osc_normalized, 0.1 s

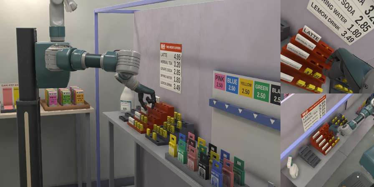R 504 28 121, 18 3 -98, 97 17 18, 10, tips 15 29 124, 15 65 126, 6 44 74, -10 40 64, -22 40 58. Base. Camera 218 -1996 519, 12 98 -16, 99 -12 0

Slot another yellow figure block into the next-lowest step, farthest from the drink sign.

[0.089, -0.099, 0.018, 0.000, -0.009, 0.015, 0.79, 0.000, 0.000, 0.000, 0.000, 0.000, 0.000, 0.000, 0.000, 0.000, 0.000, 0.000, 0.000, 0.005, -0.001, 0.009, 0.000, 0.000, 0.000]
